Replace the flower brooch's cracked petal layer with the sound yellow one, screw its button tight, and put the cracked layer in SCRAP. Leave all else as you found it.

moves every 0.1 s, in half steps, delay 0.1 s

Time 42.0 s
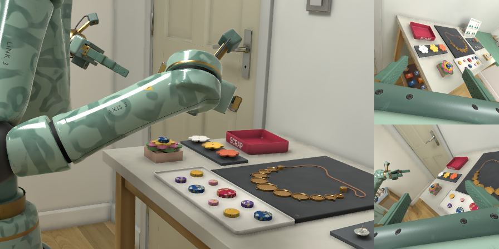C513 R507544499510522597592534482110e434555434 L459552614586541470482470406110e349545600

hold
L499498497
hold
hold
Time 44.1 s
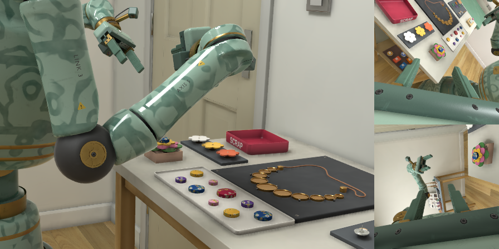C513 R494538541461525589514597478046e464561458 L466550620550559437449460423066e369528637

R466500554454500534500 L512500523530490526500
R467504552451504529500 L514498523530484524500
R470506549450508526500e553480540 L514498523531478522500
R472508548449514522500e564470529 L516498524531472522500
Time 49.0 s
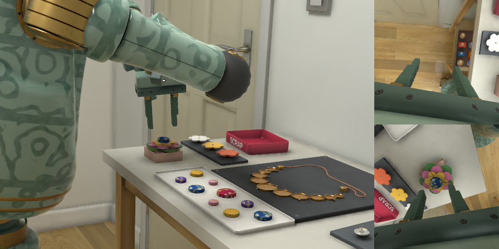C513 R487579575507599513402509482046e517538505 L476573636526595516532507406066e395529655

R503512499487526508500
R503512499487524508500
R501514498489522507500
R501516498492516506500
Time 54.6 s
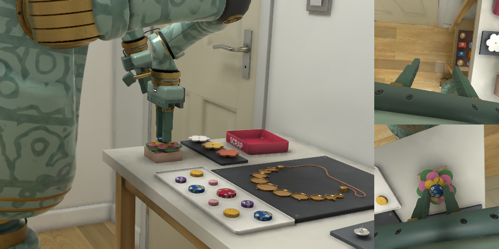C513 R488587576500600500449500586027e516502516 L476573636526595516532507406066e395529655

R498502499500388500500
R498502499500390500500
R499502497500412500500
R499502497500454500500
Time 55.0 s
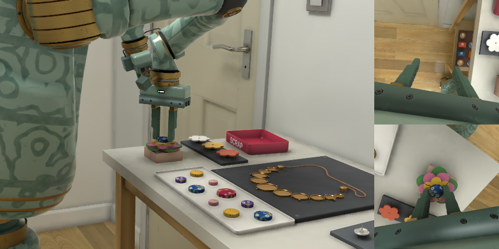C513 R488587576500600500403500524027e515500516 L476573636526595516532507406066e395529655

hold
hold
R500500500500500500500
hold
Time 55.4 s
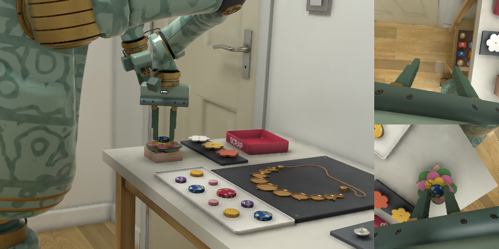C513 R488587576500600500400500504027e515499516 L476573636526595516532507406066e395529655

hold
hold
R498500499500500500511
hold
hold
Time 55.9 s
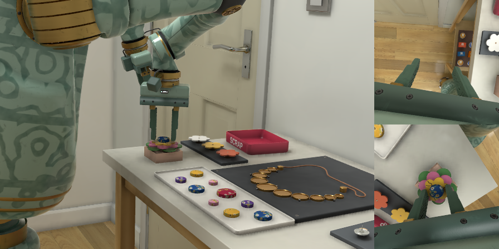C513 R488587576499600500400499504038e515499516 L476573636526595516532507406066e395529655

R501498498
hold
hold
hold
R498500499501512498500
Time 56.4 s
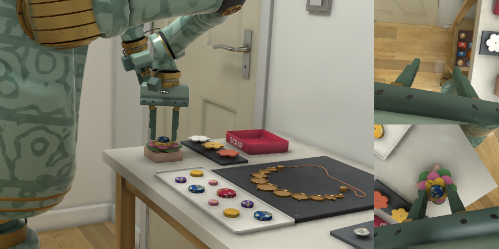C513 R488587575499600500400499504038e515499516 L476573636526595516532507406066e395529655

R498500499501526498500
R498500499500540500500
R498498499499552502500
R500498500500576500500
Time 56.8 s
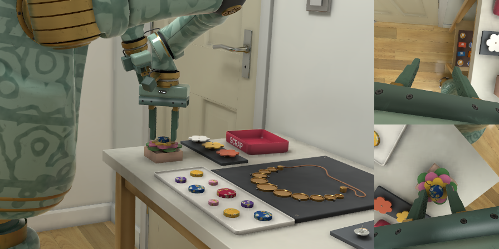C513 R488587576500600500402500520038e515499516 L476573636526595516532507406066e395529655

R500498500500598500500
R498498499500608500500
R499500497500610500500
R501500498500610500500
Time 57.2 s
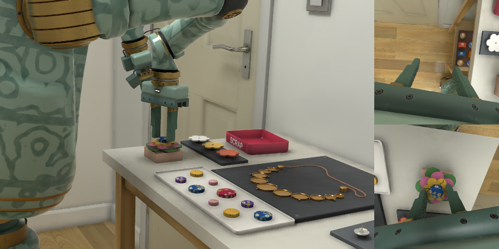C513 R488587576500600500433500575038e515501516 L476573636526595516532507406066e395529655

R500500500500612500500
R500498500500610500500
R500498500500610500500
R499498497500610500500
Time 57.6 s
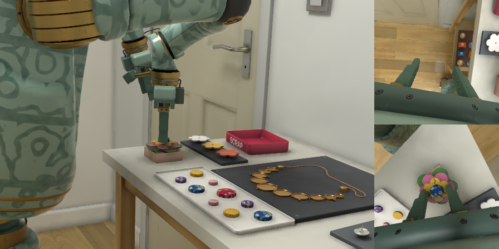C513 R488587576500600500506500600038e516503515 L476573636526595516532507406066e395529655

R499500497500610500500e506524494
R498500499500610500500
R500500500500610500500
R500498500500610500500
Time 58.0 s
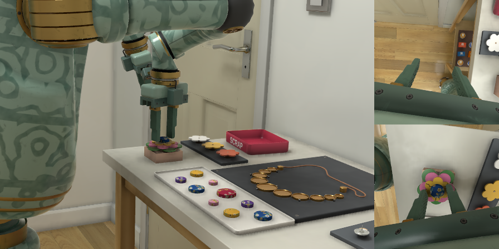C513 R488587575500600500576500565038e518508514 L476573636526595516532507406066e395529655

R500500500500610500500
R498500499500610500500
R500500500500610500500
R501498498498610499500
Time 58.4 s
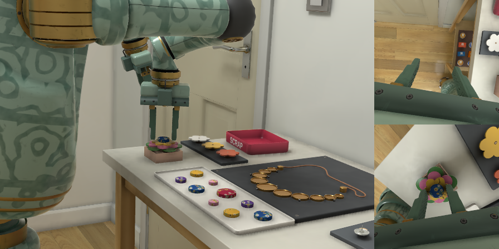C513 R488587576499600500600501492038e518512512 L476573636526595516532507406066e395529655

R501498498498610499500
R498500499501610498500e502532494
R498500499501610498500
R498500499500612500500
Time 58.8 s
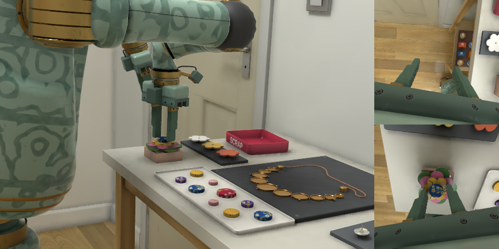C513 R488587575500600500565500424038e519517511 L476573636526595516532507406066e395529655

R500498500500610500500
R500500500500610500500
R500500500500608500500
R500500500500610500500
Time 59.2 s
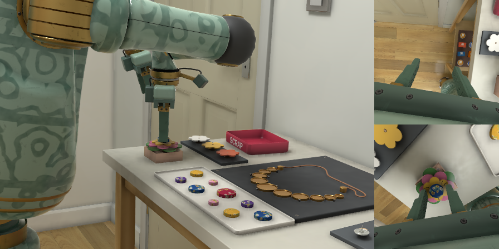C513 R488587576500600500481500402038e519524510 L476573636526595516532507406066e395529655

R500500500500610500500
R498500499500612500500
R499500497500610500500
R499500497500610500500
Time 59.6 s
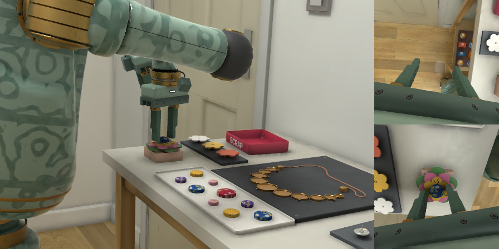C513 R488587576500600500416500445038e517531509 L476573636526595516532507406066e395529655

R500502500500602500500
R500502500500566500500
hold
hold
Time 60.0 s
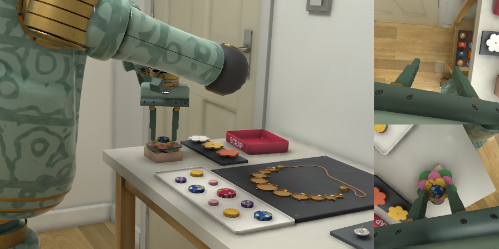C513 R488587575500600500400500499038e516535509 L476573636526595516532507406066e395529655

hold
R498498499500488500485
R498498499500476500500
R500498500500462500500
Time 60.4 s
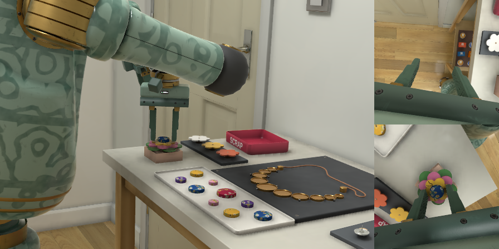C513 R488587575500600500400500496027e516534509 L476573636526595516532507406066e395529655

R500498500500448500493
R500498500500424500500
R498498499500402500500
R498498499500392500504
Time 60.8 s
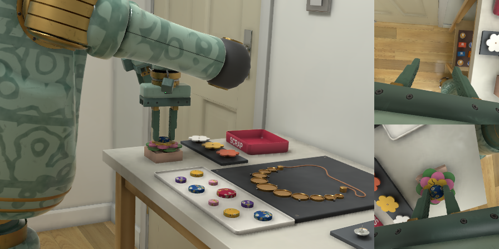C513 R488587575500600500408500461027e517531509 L476573636526595516532507406066e395529655

R498498499500388500500
R498498499500388500500e503474503
R498498499500390500500
R498498499500390500500
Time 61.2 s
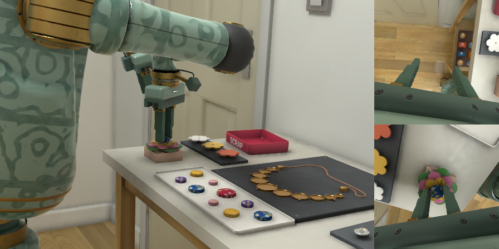C513 R488587575500600500472500404027e518524510 L476573636526595516532507406066e395529655

R498498499500388500500
R499498497500390500500
R499498497500390500500
R499498497500388500500
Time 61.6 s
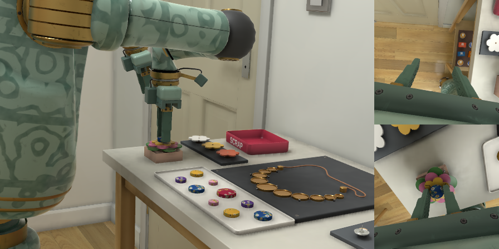C513 R488587576500600500540500408027e519519511 L476573636526595516532507406066e395529655

R498498499500390500500
R498498499500390500500
R498498499499388502500
R499498497499390502500
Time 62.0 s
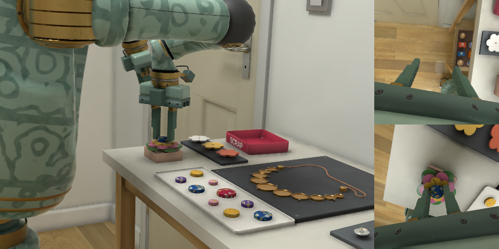C513 R488587576500600500594500465027e518513513 L476573636526595516532507406066e395529655

R501498498500388500500
R501498498500388500500
R498498499500388500500
R498498499500390500500
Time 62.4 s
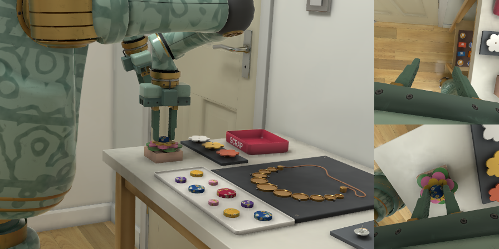C513 R488587575500600500585500552027e517507514 L476573636526595516532507406066e395529655

R500498500500390500500
R500498500500390500500
R500498500500388500500
R500498500500388500500
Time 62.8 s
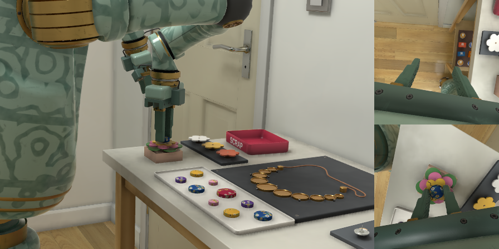C513 R488587576500600500523500597027e516503515 L476573636526595516532507406066e395529655

R500498500500388500500
R500498500500388500500
R501498498500388500500
R500498500500388500500
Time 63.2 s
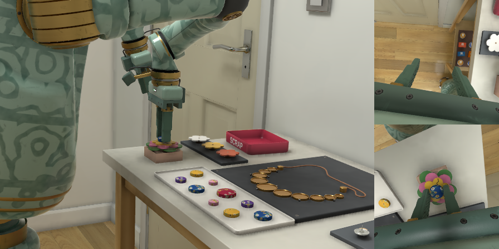C513 R488587575500600500446500584027e515500516 L476573636526595516532507406066e395529655

R500498500500388500500
R500498500500388500500
R500498500503396499500
R500498500503434499500
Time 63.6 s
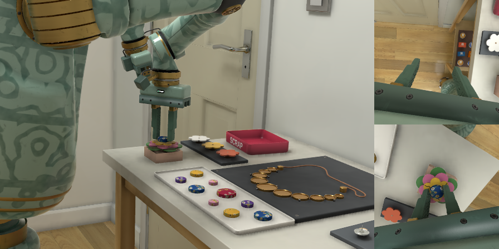C513 R488587575499600499405500530027e515499517 L476573636526595516532507406066e395529655

R500498500500474500500
hold
hold
R500500500501512498511
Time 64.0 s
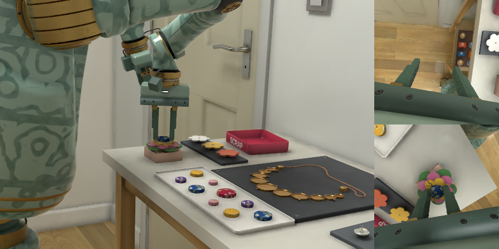C513 R488587575500600499400500501027e514498517 L476573636526595516532507406066e395529655

R500500500501524498500
R498498499500538500500
R499498497500552500500
R501498498500576500500e506512495
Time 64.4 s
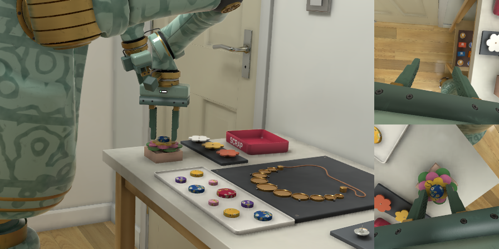C513 R488587576500600500401500516038e514498517 L476573636526595516532507406066e395529655

R500498500500596500500
R498498499500608500500
R498498499500610500500
R498498499500610500500
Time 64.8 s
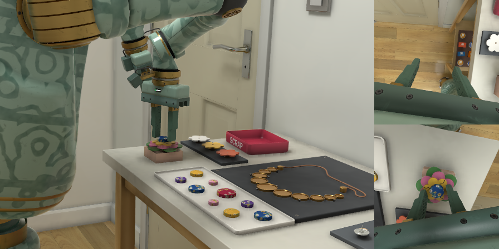C513 R488587576500600499430500572038e515500516 L476573636526595516532507406066e395529655

R500498500500610500500
R501500498501610498500
R501500498501610498500
R498500499500610500500
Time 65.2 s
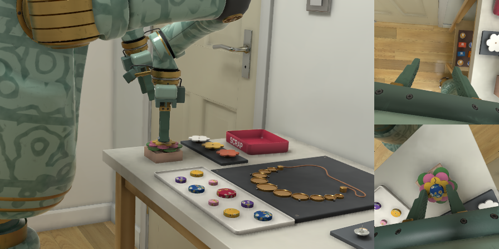C513 R488587575500600499502501600038e516502515 L476573636526595516532507406066e395529655

R498498499500610500500e506522494
R500500500500610500500
R498500499500610500500
R498500499500608500500
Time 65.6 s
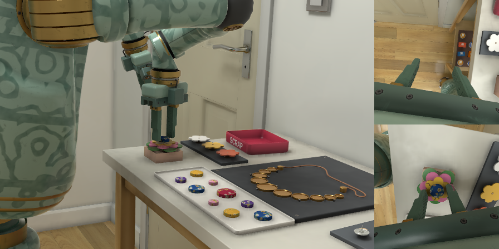C513 R488587576500600500573501569038e517507514 L476573636526595516532507406066e395529655

R500498500501608498500
R501500498501610498500
R499500497500610500500
R498500499500610500500
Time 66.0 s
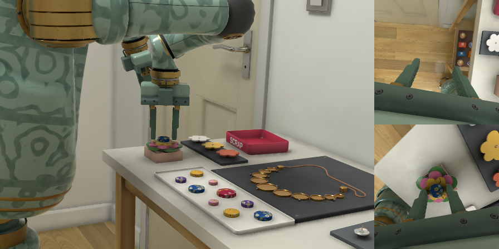C513 R488587575500600500600500498038e518510513 L476573636526595516532507406066e395529655

R500500500500612500500
R500498500500610500500
R498498499500610500500e502532494
R498500499500608500500
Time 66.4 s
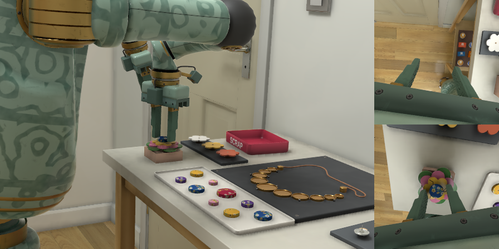C513 R488587576500600500568500427038e519515512 L476573636526595516532507406066e395529655

R500500500500610500500
R500500500500610500500 L500498500
R499500497500610500500
R499500497498608499500
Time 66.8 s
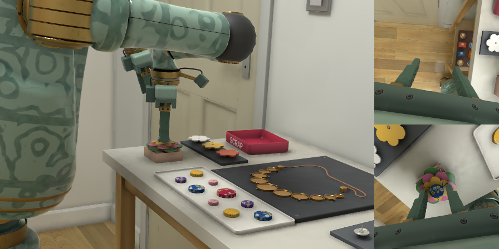C513 R488587576500600500496500400038e519522510 L476573636526595516532507406066e395529655

R500500500498608499500
R500502500500610500500
R498500499500610500500
R498500499500610500500
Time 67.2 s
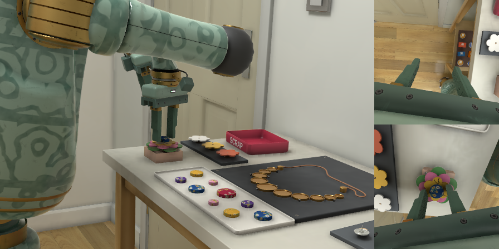C513 R488587575500600500427500432038e518528509 L476573636526595516532507406066e395529655

R498500499500602500500
R500502500500566500500
R500500500500526500500
hold
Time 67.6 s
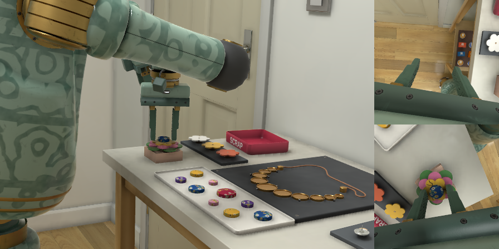C513 R488587575500600500400500492038e517533509 L476573636526595516532507406066e395529655

hold
R500500500501488498485
R501500498501476498500
R499498497500462500500
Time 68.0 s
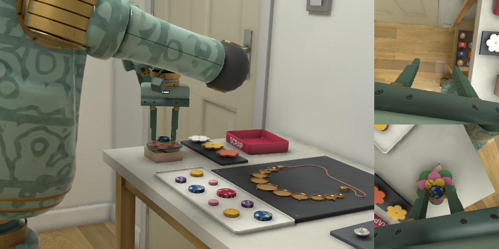C513 R488587576500600500400500491027e517533509 L476573636526595516532507406066e395529655

R498498499500448500493
R500498500500422500500
R500498500500402500504
R500498500500392500500
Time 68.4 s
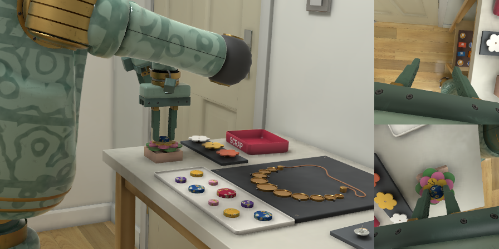C513 R488587575500600500411500455027e518530509 L476573636526595516532507406066e395529655

R498498499500390500500
R498498499501392498500
R498498499501390498500
R498498499500390500500e501478503
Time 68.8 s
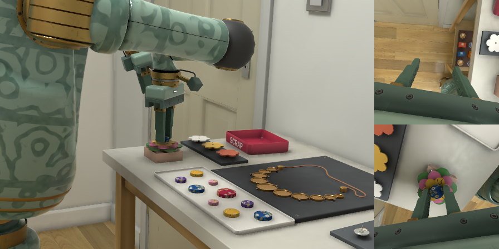C513 R488587576500600500468500405027e519523510 L476573636526595516532507406066e395529655

R498498499500390500500
R498498499500390500500
R499498497500390500500
R501498498500390500500
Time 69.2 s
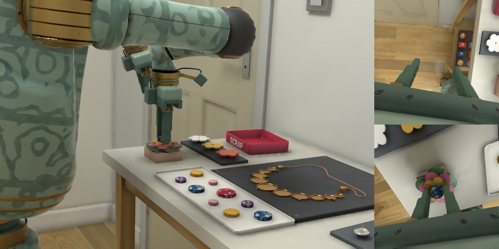C513 R488587576500600500545500411027e519518511 L476573636526595516532507406066e395529655

R501498498500390500500
R498498499499390502500
R498498499499388502500
R498498499500390500500
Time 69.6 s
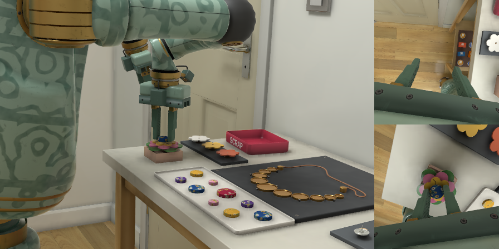C513 R488587575500600500595500469027e518512513 L476573636526595516532507406066e395529655

R498498499502390501500
R498498499500392500500
R498498499500390500500
R499498497500390500500
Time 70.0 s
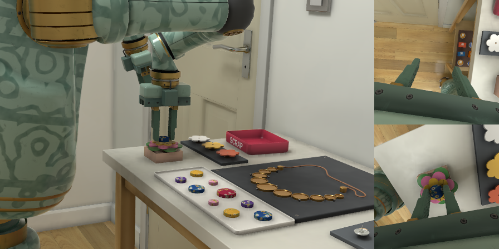C513 R488587576500600500584500554027e517506514 L476573636526595516532507406066e395529655

R499498497500390500500
R501498498500390500500
R500498500499390502500
R500498500500388500500
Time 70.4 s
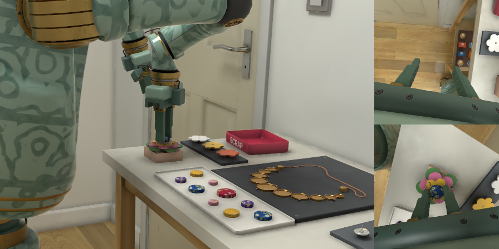C513 R488587575500600500531500595027e517504515 L476573636526595516532507406066e395529655

R498498499500390500500
R498498499500390500500
R500498500500390500500
R500498500500392500500
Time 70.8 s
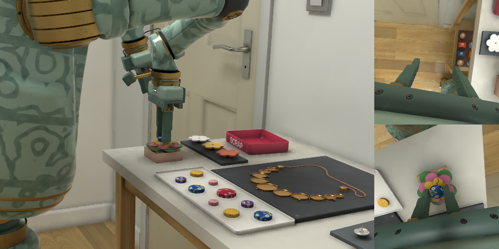C513 R488587575500600500453500588027e516501516 L476573636526595516532507406066e395529655

R500498500501390498500
R500498500501390498500
R500498500500398500500
R500498500500434500500
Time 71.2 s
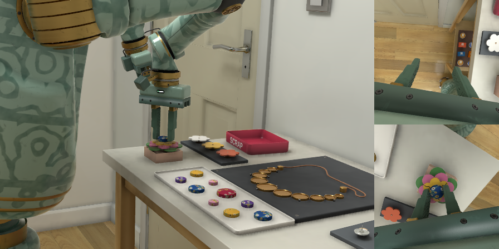C513 R488587575500600500404500529027e514498517 L476573636526595516532507406066e395529655

hold
hold
hold
R500498500500512500511
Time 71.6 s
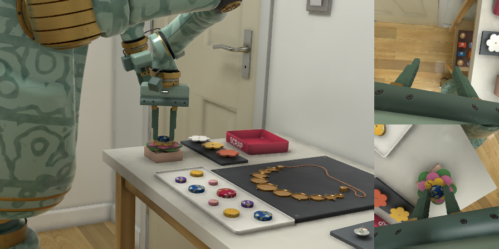C513 R488587576500600500400500500027e514498517 L476573636526595516532507406066e395529655

R500498500500524500500
R499498497500538500500
R499498497500552500500
R498498499500576500500
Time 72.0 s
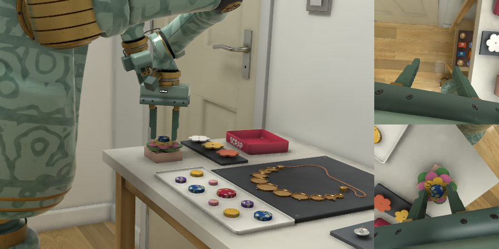C513 R488587576500600500401500516038e514498517 L476573636526595516532507406066e395529655

R500498500500598500500e506514495
R500498500500608500500
R501498498500610500500
R498500499500608500500
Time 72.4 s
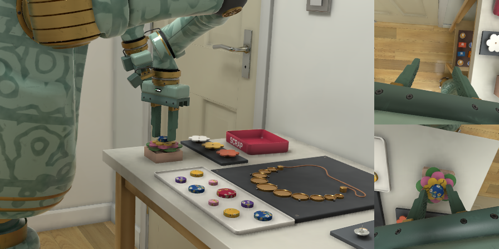C513 R488587576500600500430500572038e515500516 L476573636526595516532507406066e395529655

R498500499500610500500
R500500500500610500500
R501500498500610500500
R498498499500610500500
